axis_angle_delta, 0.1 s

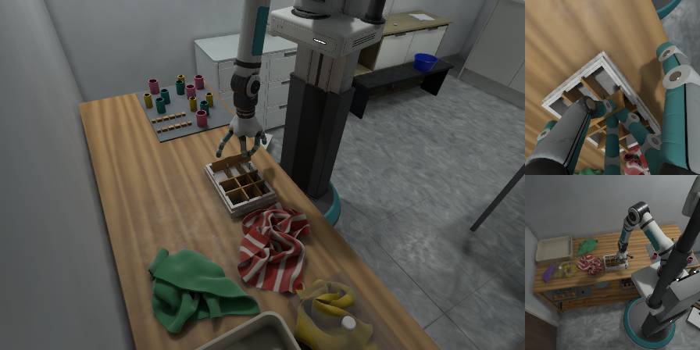R 492 127 100, 2 4 -100, 28 96 4, 2, tips 0 -7 146, 89 -29 145, 5 7 146, -6 8 147, -89 -29 145. Base. Camera 1054 738 769, -54 -50 -68, -71 70 5

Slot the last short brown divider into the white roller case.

position: 0.0 0.1 -0.4; rotation: -0.76 -0.56 -0.33 0.2; gripper: 0.8; thumb: -0.1 2.1 -1.5; index: 0.0 0.0 0.0; middle: -1.3 -1.8 -1.6; ring: 1.2 -1.3 -1.1; little: 0.0 0.0 0.0
base: 0.0 0.0 0.0
